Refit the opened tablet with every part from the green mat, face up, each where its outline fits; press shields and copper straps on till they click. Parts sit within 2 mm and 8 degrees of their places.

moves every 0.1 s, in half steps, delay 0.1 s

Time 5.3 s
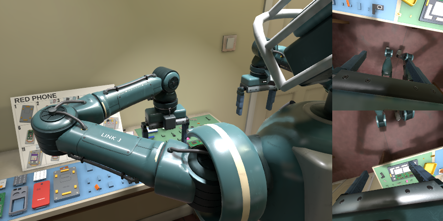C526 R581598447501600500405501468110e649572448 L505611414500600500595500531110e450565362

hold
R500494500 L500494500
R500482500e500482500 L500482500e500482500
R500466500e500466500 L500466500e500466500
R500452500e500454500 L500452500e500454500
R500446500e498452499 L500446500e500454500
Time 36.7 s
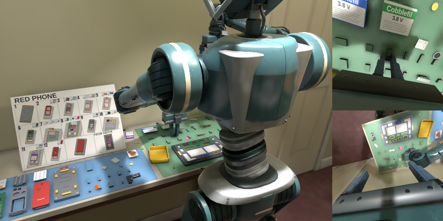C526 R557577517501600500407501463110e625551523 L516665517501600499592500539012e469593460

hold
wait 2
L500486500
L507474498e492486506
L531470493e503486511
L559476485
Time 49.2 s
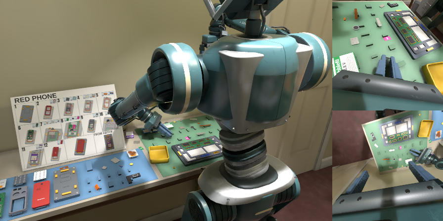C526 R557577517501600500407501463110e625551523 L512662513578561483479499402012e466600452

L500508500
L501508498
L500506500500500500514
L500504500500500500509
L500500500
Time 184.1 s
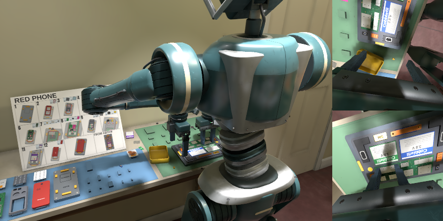C526 R552662495501600499408500462037e608566523 L518648467501600500538500407110e446585443

R500504500
hold
hold
R500500500
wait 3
R500500500500500500515
R500500500500500500503
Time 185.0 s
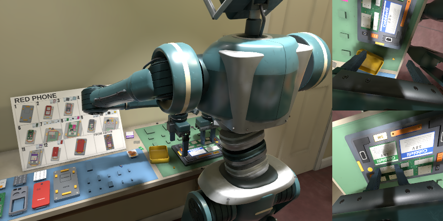C526 R552662495501600499408500462043e608566523 L518648467501600500538500407110e446585443

R500494500 L494500498
R500482500 L483500493
R495466496500496500500 L471500487
R488448490500488500500 L460500481
R479436485500478500540 L458500481
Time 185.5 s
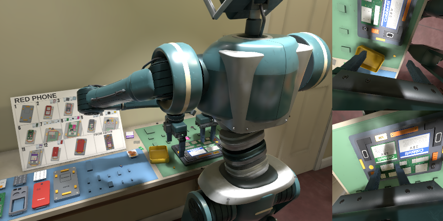C526 R551655494500600499409500458040e608562524 L513648465501600500538500407110e441583437

R472428481500470500540 L463500485
R469428478500464500540 L472500489
R471432479500464500540 L485500493
R474442482500468500540
R479454487500476500539
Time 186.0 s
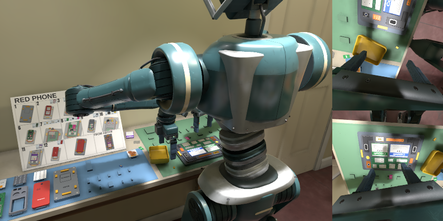C526 R544637489500600499425500434080e603551524 L506648462501600500538500407110e437580431

R486470492500484500500
R494486494
R497496497
hold
hold
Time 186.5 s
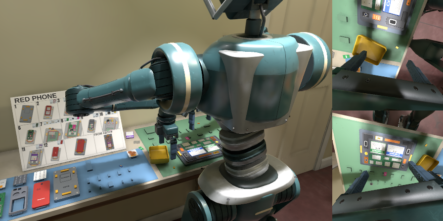C526 R542633488500600499430500428110e601548524 L506648462501600500538500407110e438580431

hold
hold
hold
hold
hold
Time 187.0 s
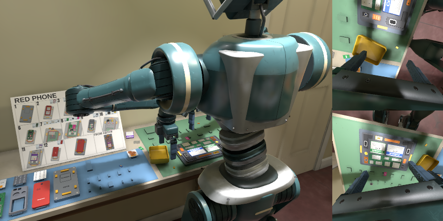C526 R542633488500600499430500429110e601549524 L506648462501600500538500407110e438580431

hold
hold
hold
hold
hold
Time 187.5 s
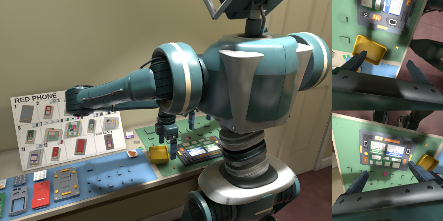C526 R542633488500600499430500429110e601549524 L506648462501600500538500407110e438580431

done
